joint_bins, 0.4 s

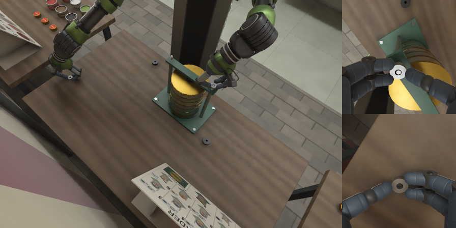R joints 37 0 59 -40 -28 -121, 362 -475 0, 1 0 -100, -42 91 0, 15, tips 0 -17 129, 12 15 131, -12 15 131. L joints 0 -27 126 33 -76 122, 326 164 245, 0 0 -100, 57 -82 0, 14, tips 0 17 129, 12 -14 131, -12 -14 131. Torso joints 824. Base. Camera 788 147 851, -45 -12 -89, -35 93 6

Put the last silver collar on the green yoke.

128 127 131 130 127 125 23 128 128 127 128 129 128 128 129 128 128 128 122 129 133 125 23 128 128 128 128 128 128 128 128 128 128 128 128 128
